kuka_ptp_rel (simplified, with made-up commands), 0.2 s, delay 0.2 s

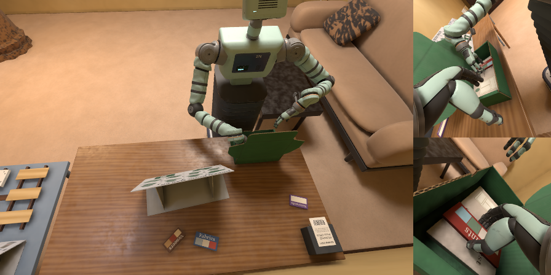R joints 39 22 -34 90 90 -91 -20, 448 -31 795, 0 0 -100, -1 100 0, 38, tips 15 14 104, 19 65 105, 3 65 105. L joints 22 56 -20 133 95 -85 12, 359 172 903, 1 -1 -100, -39 92 -1, 75, tips 13 5 104, 18 -83 106, 3 -83 106. Torso joints 243. Base. Camera 977 -334 1769, -54 7 -84, 10 100 2

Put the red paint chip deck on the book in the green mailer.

R: GRIP(40.6)
R: SET_thumb({thumb_x -0.9, thumb_y -13.2, thumb_z 3.0})
R: SET_index({index_x 0.4, index_y 7.6, index_z 1.5})
R: SET_middle({middle_x 0.0, middle_y 4.4, middle_z 1.0})
L: PTP_REL {A1 -0.02, A2 0.01, A3 0.03, A4 -0.03, A5 0.03, A6 0.02, A7 -0.05}
L: GRIP(74.1)
